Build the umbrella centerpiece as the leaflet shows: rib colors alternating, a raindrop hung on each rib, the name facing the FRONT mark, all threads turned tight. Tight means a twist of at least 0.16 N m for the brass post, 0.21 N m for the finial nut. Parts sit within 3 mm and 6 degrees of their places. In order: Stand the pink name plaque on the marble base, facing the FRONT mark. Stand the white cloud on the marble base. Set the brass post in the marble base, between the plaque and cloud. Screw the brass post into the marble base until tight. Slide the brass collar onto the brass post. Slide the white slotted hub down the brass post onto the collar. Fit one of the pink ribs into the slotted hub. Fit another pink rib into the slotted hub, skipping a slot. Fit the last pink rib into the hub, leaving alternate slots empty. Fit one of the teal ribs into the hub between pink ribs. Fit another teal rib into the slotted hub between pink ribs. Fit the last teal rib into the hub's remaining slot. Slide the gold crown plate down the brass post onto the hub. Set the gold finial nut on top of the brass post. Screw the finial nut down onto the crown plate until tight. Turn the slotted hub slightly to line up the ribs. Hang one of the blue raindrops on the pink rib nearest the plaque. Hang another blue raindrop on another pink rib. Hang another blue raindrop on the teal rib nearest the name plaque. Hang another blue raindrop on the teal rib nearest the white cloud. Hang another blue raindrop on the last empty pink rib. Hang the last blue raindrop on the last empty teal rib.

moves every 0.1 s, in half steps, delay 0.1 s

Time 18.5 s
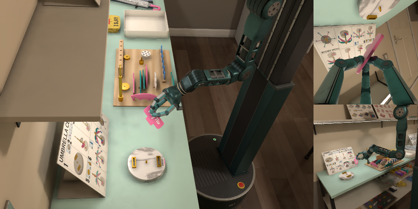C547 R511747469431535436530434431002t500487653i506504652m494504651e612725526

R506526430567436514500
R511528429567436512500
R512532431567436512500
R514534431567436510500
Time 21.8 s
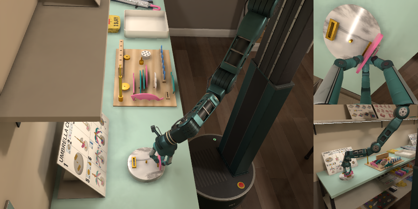C547 R521778431492600501599507508005t500484654i507504652m493504652e581707484

Rt500498499i502501499m498501499
Rt500493499i510506500m490506500
Rt500493499
Rt500497500
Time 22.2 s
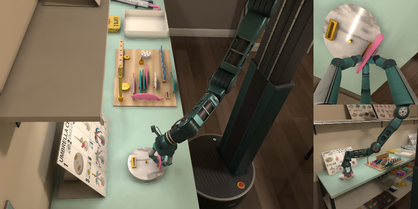C547 R521778431493600501599507508015t500480653i512507652m488507651e581707484

Rt500501500m497502501
hold
hold
hold
R500484500t500502500i499499500m501500500
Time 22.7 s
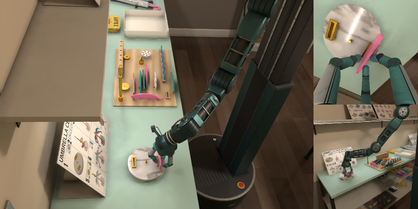C547 R521778431493600501599507508024t500479653i518510652m482510652e581707484

R498466500t500504498i496498498m504498498
R495440505492508501500t500501500i499499500m501500500
R489428516479520502500
R477438539459538501500
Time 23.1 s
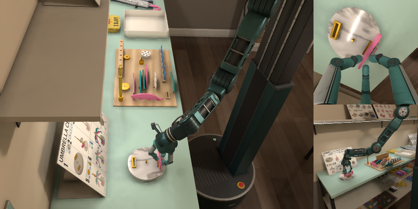C547 R521772431492600499599508506019t500482652i516509651m485509651e582708486

R468462555443556498500
R463480569436566495500
R463486571438570495500
R465488571441570492500
